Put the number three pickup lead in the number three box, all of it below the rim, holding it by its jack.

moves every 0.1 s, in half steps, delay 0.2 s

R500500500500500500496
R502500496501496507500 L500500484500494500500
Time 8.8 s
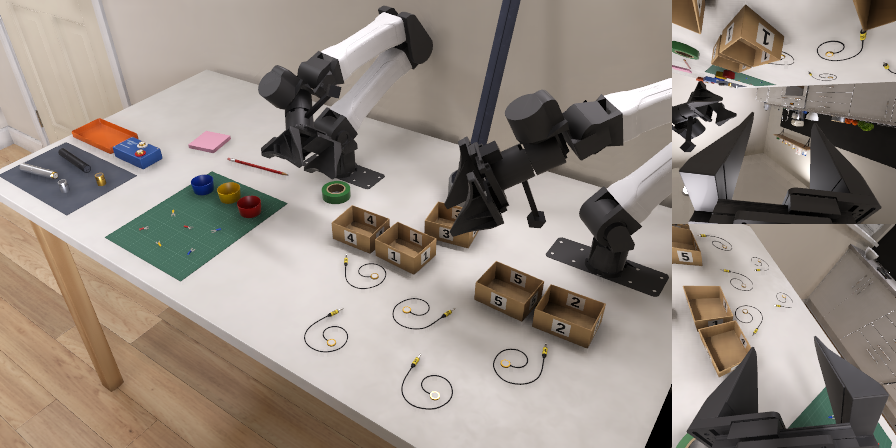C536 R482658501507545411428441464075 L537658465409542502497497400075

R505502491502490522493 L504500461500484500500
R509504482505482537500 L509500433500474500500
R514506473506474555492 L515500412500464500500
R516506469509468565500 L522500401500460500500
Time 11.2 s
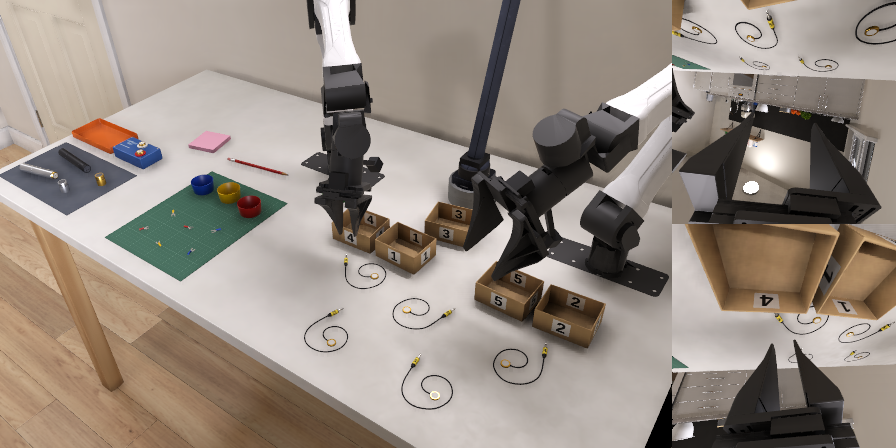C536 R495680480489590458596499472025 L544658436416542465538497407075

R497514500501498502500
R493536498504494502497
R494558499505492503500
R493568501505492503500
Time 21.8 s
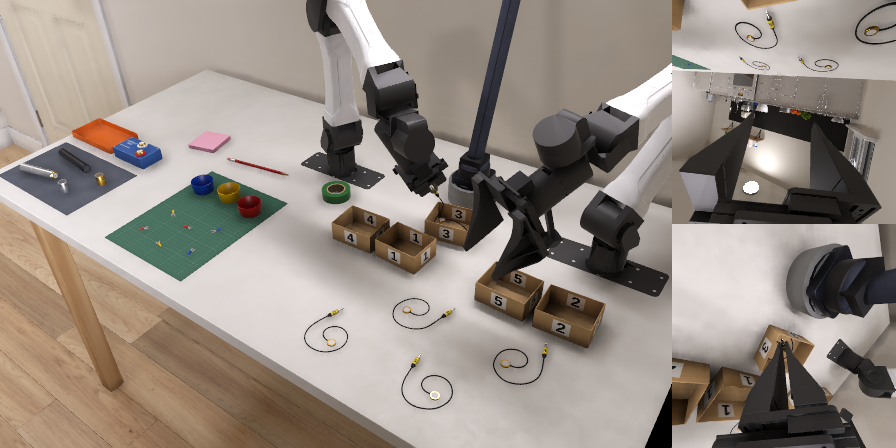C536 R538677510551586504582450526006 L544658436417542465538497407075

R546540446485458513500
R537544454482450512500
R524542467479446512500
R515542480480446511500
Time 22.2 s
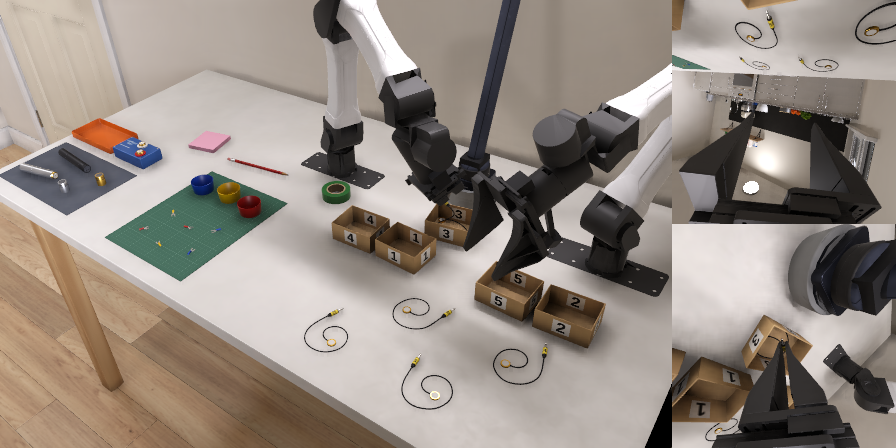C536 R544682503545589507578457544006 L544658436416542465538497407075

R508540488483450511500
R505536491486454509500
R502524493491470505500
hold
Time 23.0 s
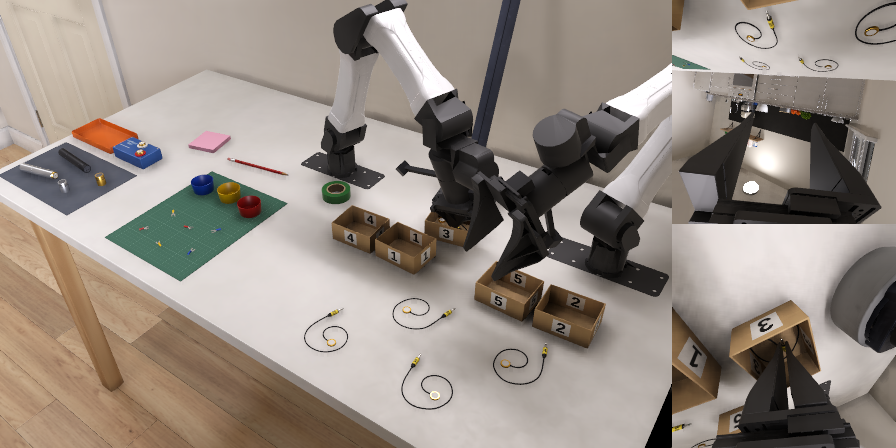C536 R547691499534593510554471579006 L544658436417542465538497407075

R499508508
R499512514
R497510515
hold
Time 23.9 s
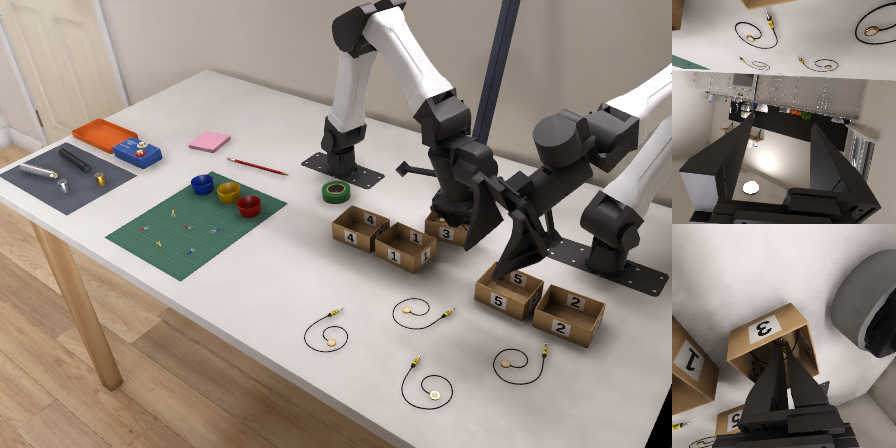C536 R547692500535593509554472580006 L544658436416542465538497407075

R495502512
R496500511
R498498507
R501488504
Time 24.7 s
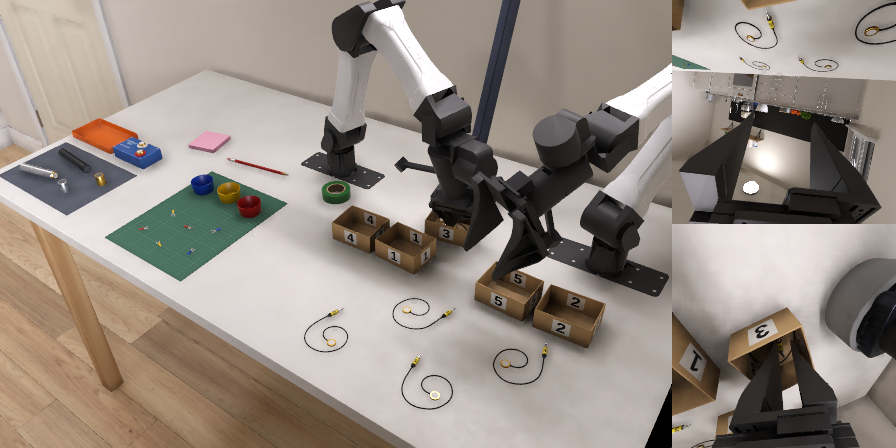C536 R546688502535593511554470579019 L544658436417542465538497407075

R500398500491510461523
R500398500487512456500
R498408501486512455516
R498428504484512459500
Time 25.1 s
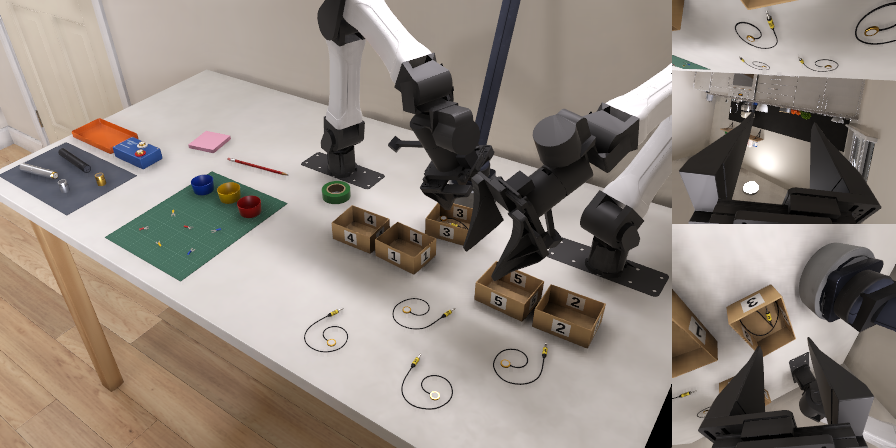C536 R546670501556583503551462577060 L544658436417542465538497407075

R498448504482512466500
R498470504488510479500
R498486501494504489500
R500496500
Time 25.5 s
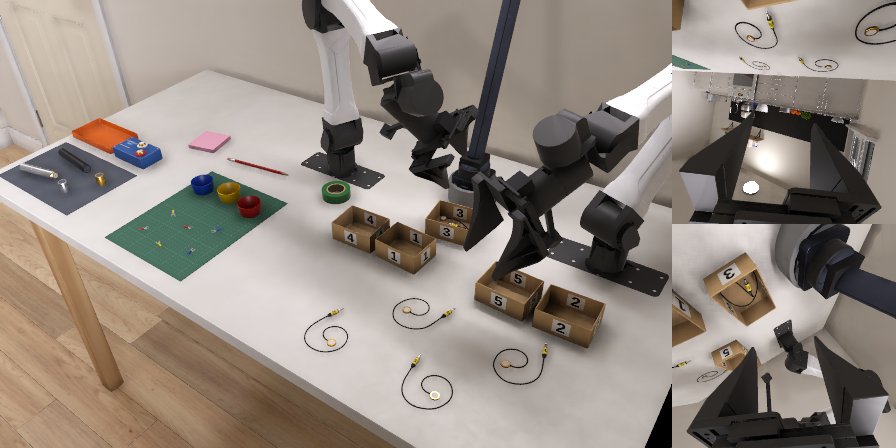C536 R546659502573568491548459578075 L544658436417542465538497407075

hold
hold
hold
hold
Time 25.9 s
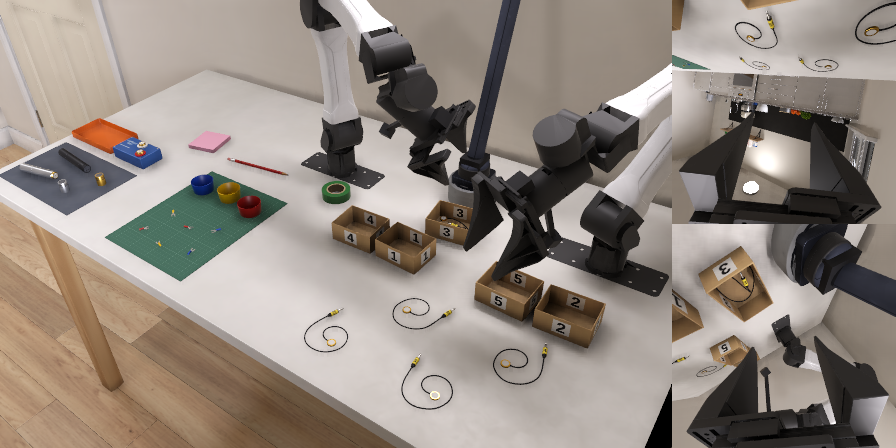C536 R546659502573567490548459578075 L544659436416542465538497407075

hold
hold
hold
hold
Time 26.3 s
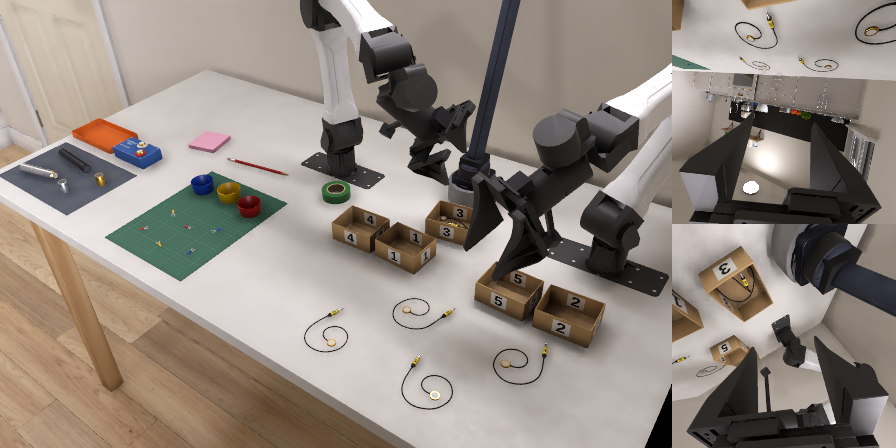C536 R546659502573567490548459578075 L544659436416542465538497407075

done
